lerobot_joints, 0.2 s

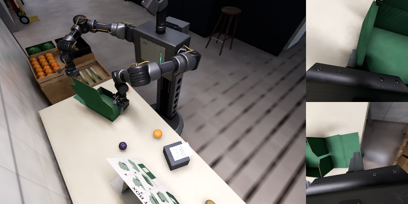R joints 106 60 -119 95 -57 14 -63, 546 -417 78, 18 27 -95, 20 -95 -24, 0. L joints 102 -8 -120 103 -64 -10 29, 477 0 19, 28 5 -96, 16 -99 0, 9. Torso joints 695. Base. Camera 849 628 921, -50 -43 -75, -66 75 1
{"right_j1.pos": 106.3, "right_j2.pos": 59.8, "right_j3.pos": -119.0, "right_j4.pos": 95.2, "right_j5.pos": -56.5, "right_j6.pos": 13.6, "right_j7.pos": -62.7, "right_grip.pos": 0, "left_j1.pos": 101.7, "left_j2.pos": -8.2, "left_j3.pos": -120.3, "left_j4.pos": 102.7, "left_j5.pos": -64.3, "left_j6.pos": -9.6, "left_j7.pos": 28.7, "left_grip.pos": 8, "t1.pos": 694.6, "forward.pos": 0.0, "left.pos": 0.0, "turn_left.pos": 0.0}

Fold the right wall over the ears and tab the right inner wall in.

{"right_j1.pos": 100.5, "right_j2.pos": 58.5, "right_j3.pos": -119.8, "right_j4.pos": 83.5, "right_j5.pos": -53.1, "right_j6.pos": 24.9, "right_j7.pos": -70.8, "right_grip.pos": 0, "left_j1.pos": 100.9, "left_j2.pos": -8.9, "left_j3.pos": -121.4, "left_j4.pos": 102.3, "left_j5.pos": -64.3, "left_j6.pos": -11.8, "left_j7.pos": 29.2, "left_grip.pos": 4, "t1.pos": 694.0, "forward.pos": 0.0, "left.pos": 0.0, "turn_left.pos": 0.0}
